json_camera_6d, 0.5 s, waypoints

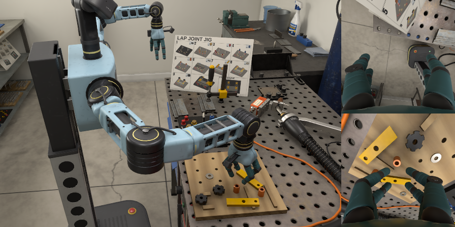R 230 198 994, 10 78 61, -73 -36 58, 31, tips 18 -24 131, 19 23 131, -19 23 131, -19 -23 131. L -68 -320 1596, 1 85 53, 27 50 -82, 112, tips 19 66 131, 19 -66 131, -19 -66 131, -19 66 131. Base. Camera 777, -1 -85 -53
{"right": {"position": [0.230, 0.198, 0.994], "rotation": [-0.676, 0.505, -0.537, -0.730, -0.361, 0.580], "gripper": 0.031, "thumb": [0.018, -0.024, 0.131], "index": [0.019, 0.023, 0.131], "middle": [-0.019, 0.023, 0.131], "ring": [-0.019, -0.023, 0.131]}, "left": {"position": [-0.068, -0.320, 1.596], "rotation": [0.963, -0.151, 0.225, 0.270, 0.504, -0.820], "gripper": 0.112, "thumb": [0.019, 0.066, 0.131], "index": [0.019, -0.066, 0.131], "middle": [-0.019, -0.066, 0.131], "ring": [-0.019, 0.066, 0.131]}, "base": [0.000, 0.000, 0.000]}

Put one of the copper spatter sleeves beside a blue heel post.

{"right": {"position": [0.231, 0.206, 0.994], "rotation": [-0.676, 0.499, -0.542, -0.730, -0.356, 0.583], "gripper": 0.031, "thumb": [0.018, -0.024, 0.131], "index": [0.019, 0.023, 0.131], "middle": [-0.019, 0.023, 0.130], "ring": [-0.019, -0.023, 0.130]}, "left": {"position": [-0.068, -0.320, 1.596], "rotation": [0.963, -0.151, 0.224, 0.270, 0.504, -0.820], "gripper": 0.112, "thumb": [0.019, 0.066, 0.131], "index": [0.019, -0.066, 0.131], "middle": [-0.019, -0.066, 0.131], "ring": [-0.019, 0.066, 0.131]}, "base": [0.000, 0.000, 0.000]}
